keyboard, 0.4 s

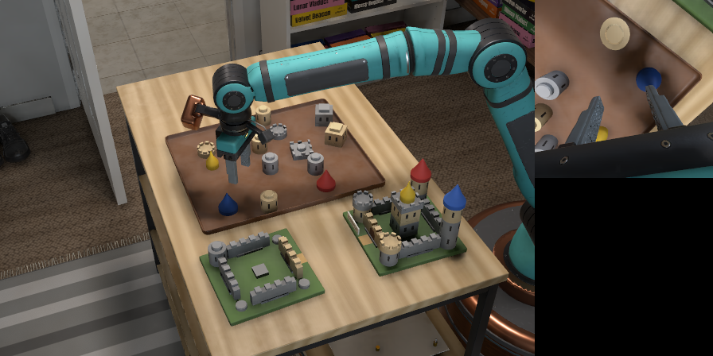R -102 1069 1246, 0 100 -1, -40 0 -92, 56. Camera 1165, -2 66 75, 100 4 0

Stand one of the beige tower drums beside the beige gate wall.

> d21 f2 w89 e1
